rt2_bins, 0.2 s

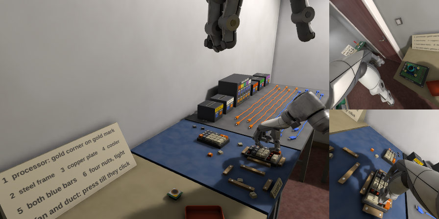R 258 -351 46, 0 0 -100, 47 -88 0, 10, tips 17 32 122, 18 70 124, 7 47 79, -10 43 71. L 673 48 521, 0 0 -100, -100 0 0, 104, tips 9 10 133, 25 -112 135, 6 -113 135, -11 -113 131. Base. Camera 874 288 542, -28 -89 -36, -95 32 -4

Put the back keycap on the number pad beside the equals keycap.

0 133 115 131 128 128 139 230 128 128 128 128 128 128 128 128 128 128 128 129 128 128 128 128 128 128 0 128 128 128 128 128 128 128 128 128 128 128 128 128 128 128
